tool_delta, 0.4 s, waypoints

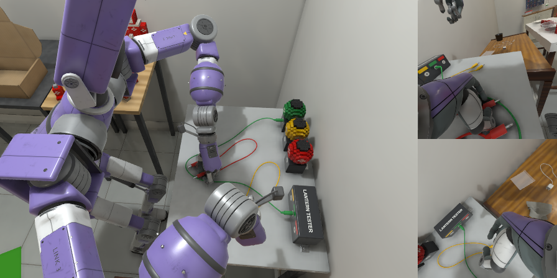R 95 621 224, 14 68 72, 25 68 -69, 9, tips 18 29 106, 18 64 107, 7 43 74, -10 40 66. L -42 827 425, -26 96 -14, -46 1 89, 8, tips 17 -30 106, 18 -63 107, 7 -43 74, -10 -41 66. Base. Camera 823, -2 81 58, 100 2 0

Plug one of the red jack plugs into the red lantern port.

R500500500500500500501t500500500i500500500m500500500r500500500 L499501501499500500493t500495500i500501501m500500500r500500500 B500500500
